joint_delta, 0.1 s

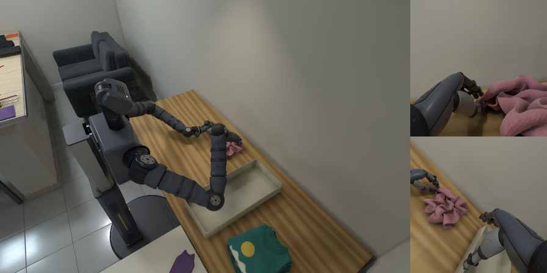R joints 58 46 -37 115 54 -95 36, 542 -220 1003, 0 -1 -100, 98 18 0, 96, tips 15 -13 123, 21 106 124, 4 107 126, -13 107 122, -27 101 104. L joints 59 31 -92 89 -33 -51 135, 671 50 835, 65 -43 -62, -75 -23 -62, 12, tips 15 -33 125, 21 -59 126, 4 -61 125, -12 -60 122, -28 -63 109. Torso joints 642. Base. Camera -24 -858 1896, 39 61 -69, 84 -54 0

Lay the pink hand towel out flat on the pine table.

Rt500500501i500500500m500500500r500500500l499503498 L500500500500500500500491t500495500i500506500m500505500r500506500l500505500 B500500500
